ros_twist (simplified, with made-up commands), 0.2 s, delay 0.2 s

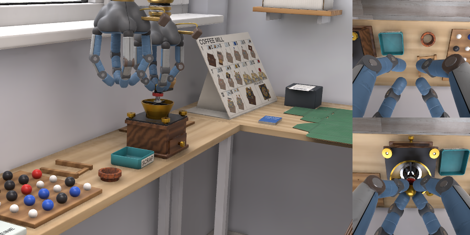R 561 74 185, 0 0 -100, 78 62 0, 16, tips 0 -19 179, 18 0 179, 0 17 180, -18 0 179. L 575 281 229, 0 0 -100, -62 78 0, 31, tips 0 25 178, 25 0 178, 0 -25 179, -25 0 179. Camera 7 1529 461, 32 -92 -23, -94 -33 4

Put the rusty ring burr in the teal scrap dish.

right_twist: {linear: {x: 0.000, y: 0.000, z: 0.000}, angular: {x: 0.00, y: 0.00, z: 0.00}}
right_gripper: {position: 0.030}
right_thumb: {thumb_x: 0.000, thumb_y: -0.008, thumb_z: 0.000}
right_index: {index_x: 0.009, index_y: 0.000, index_z: 0.000}
right_middle: {middle_x: 0.000, middle_y: 0.012, middle_z: 0.000}
right_ring: {ring_x: -0.011, ring_y: 0.000, ring_z: 0.000}
left_twist: {linear: {x: 0.000, y: 0.000, z: 0.000}, angular: {x: 0.00, y: 0.00, z: 0.00}}
left_gripper: {position: 0.031}
left_thumb: {thumb_x: 0.000, thumb_y: 0.000, thumb_z: 0.000}
left_index: {index_x: 0.000, index_y: 0.000, index_z: 0.000}
left_middle: {middle_x: 0.000, middle_y: 0.000, middle_z: 0.000}
left_ring: {ring_x: 0.000, ring_y: 0.000, ring_z: 0.000}
